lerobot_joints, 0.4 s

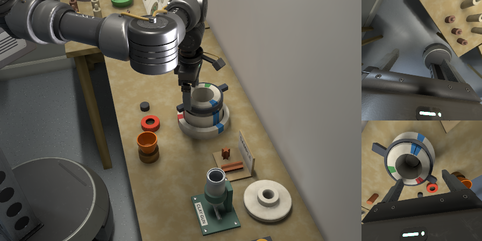R joints 112 81 -123 112 -79 -1 2, 369 -540 897, 0 0 -100, -88 -48 0, 99. L joints -38 132 35 119 -64 22 150, 442 396 1042, 0 0 -100, 0 -100 0, 110. Torso joints 725. Base. Camera -337 -1170 1745, 51 49 -71, 66 -75 -4
{"right_j1.pos": 112.4, "right_j2.pos": 80.6, "right_j3.pos": -122.7, "right_j4.pos": 112.0, "right_j5.pos": -79.0, "right_j6.pos": -0.6, "right_j7.pos": 1.6, "right_grip.pos": 90, "left_j1.pos": -37.9, "left_j2.pos": 132.2, "left_j3.pos": 34.6, "left_j4.pos": 119.3, "left_j5.pos": -63.7, "left_j6.pos": 22.2, "left_j7.pos": 150.3, "left_grip.pos": 100, "t1.pos": 724.6, "forward.pos": 0.0, "left.pos": 0.0, "turn_left.pos": 0.0}

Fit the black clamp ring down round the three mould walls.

{"right_j1.pos": 110.3, "right_j2.pos": 76.4, "right_j3.pos": -122.3, "right_j4.pos": 104.2, "right_j5.pos": -76.8, "right_j6.pos": 1.7, "right_j7.pos": 38.3, "right_grip.pos": 98, "left_j1.pos": -37.8, "left_j2.pos": 132.2, "left_j3.pos": 34.6, "left_j4.pos": 119.3, "left_j5.pos": -63.7, "left_j6.pos": 22.3, "left_j7.pos": 150.3, "left_grip.pos": 100, "t1.pos": 724.0, "forward.pos": 0.2, "left.pos": 0.0, "turn_left.pos": 0.0}
